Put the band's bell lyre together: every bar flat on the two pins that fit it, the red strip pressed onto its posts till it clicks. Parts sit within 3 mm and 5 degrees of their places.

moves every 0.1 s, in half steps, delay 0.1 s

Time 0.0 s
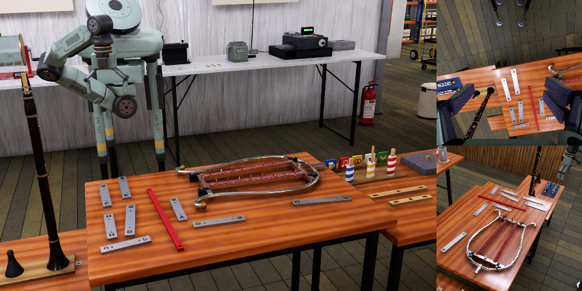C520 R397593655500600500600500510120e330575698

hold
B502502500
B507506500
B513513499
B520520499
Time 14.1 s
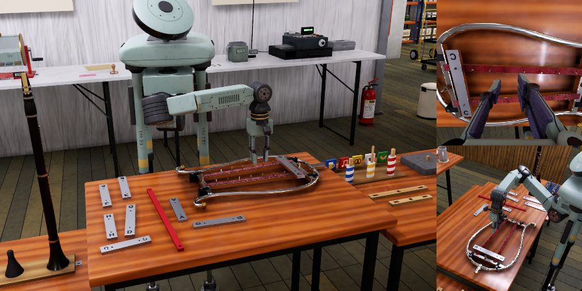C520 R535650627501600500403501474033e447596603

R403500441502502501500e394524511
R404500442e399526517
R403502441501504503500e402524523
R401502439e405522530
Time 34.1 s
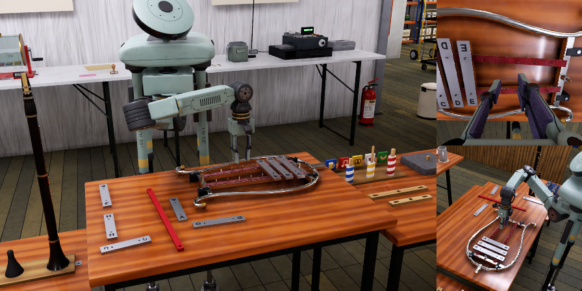C520 R518650630501600500404501471033e435600603

R388500464e381528534
R390500468e377500555
R387502469e377502566
R388502471e382502577
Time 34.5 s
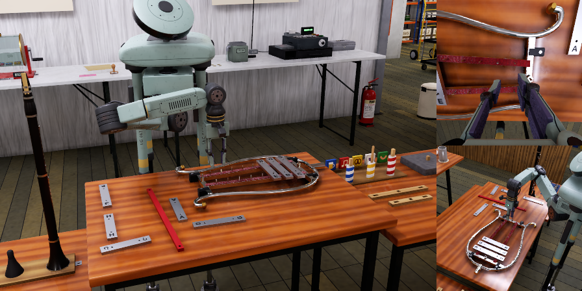C520 R495650623501600500404501471033e410605610

R386500470501498503500e386504586
R387500473e395494599
R387500476e406500604
R387500476e418494611
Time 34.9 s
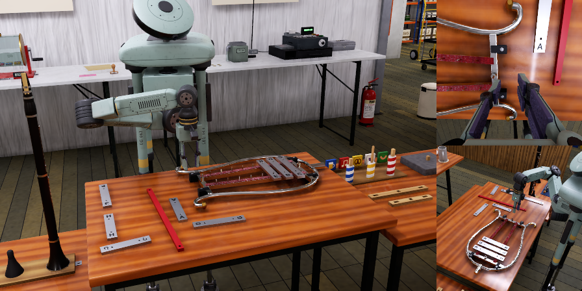C520 R471650617500600500405500470033e386606628

R389500477e428500610
R388500479e440494613
R385500479500498500500e451502611
R384500481e462492611
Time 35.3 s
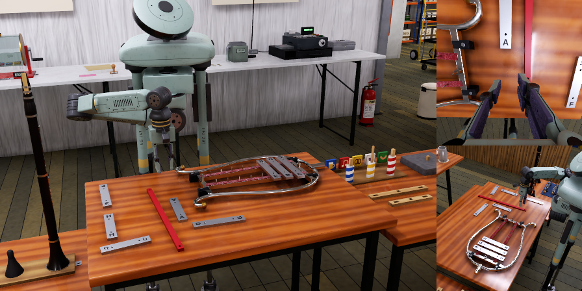C520 R448650613500600500405500470033e370606651

R385500484e472494603
R386500485e481498590
R385504486e489494585
R384508488e492498576
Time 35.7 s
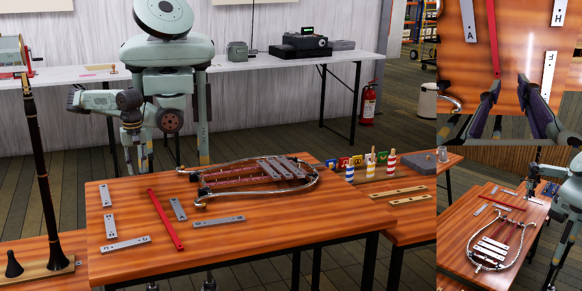C520 R424650609501600500405501469033e364606673

R392514491
R401524492
R422534493499498502500
R448542496
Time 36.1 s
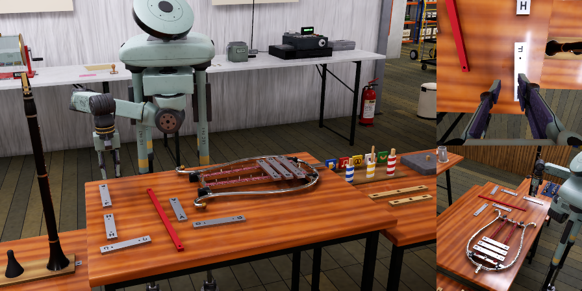C520 R404653608501600500405501469033e362608686

R476534497
R492518497
hold
hold
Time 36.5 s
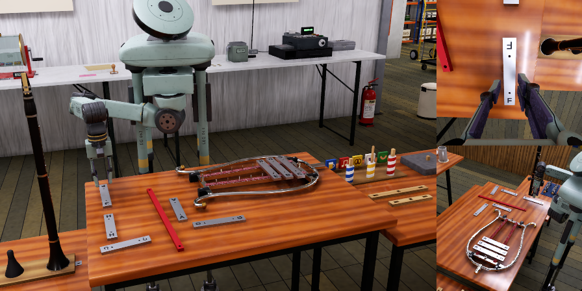C520 R397660607501600500405501468033e361613689

hold
R499520497500500500512
R498540496
R499550497
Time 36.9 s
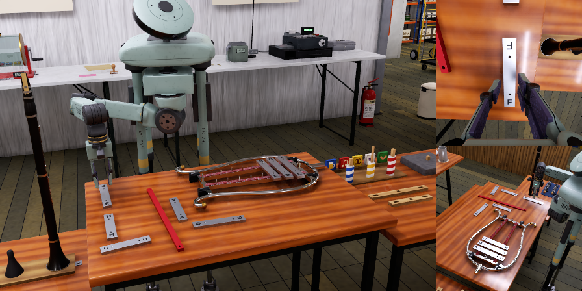C520 R397662607501600500405500468035e361614689

R500546500
R500536500
R500526500
R500514500
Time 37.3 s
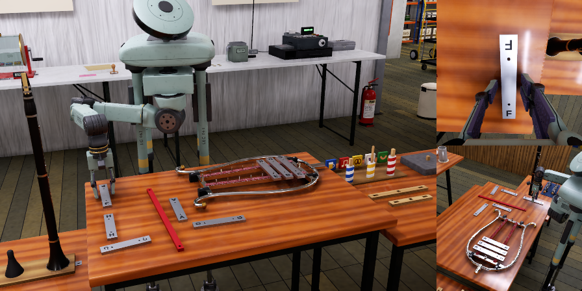C520 R397671606501600500405500468045e360618689

hold
hold
hold
R500500500499502502473
hold
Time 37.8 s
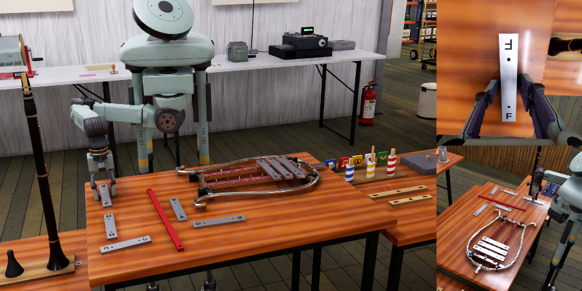C520 R397672606500600500405500468044e360619689

R500500500500500500500
hold
hold
hold
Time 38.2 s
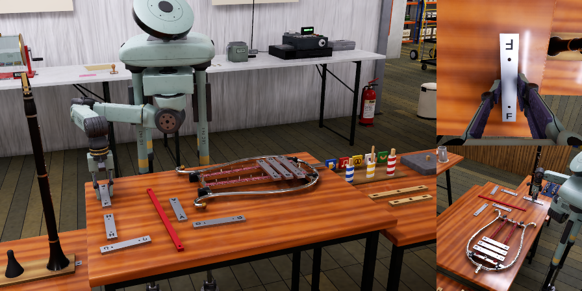C520 R397672606500600500405500469030e360619689

hold
hold
R500486500
R500460500
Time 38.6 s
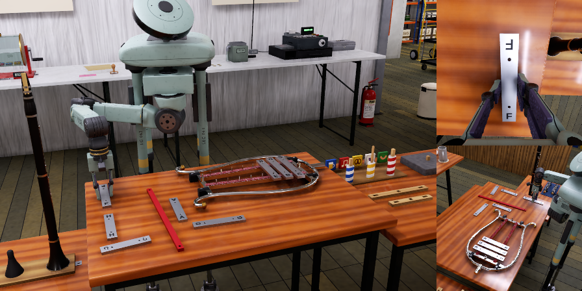C520 R397672607500600500405500469029e360619689

R509434501
R527416503
R553420505
R580438508
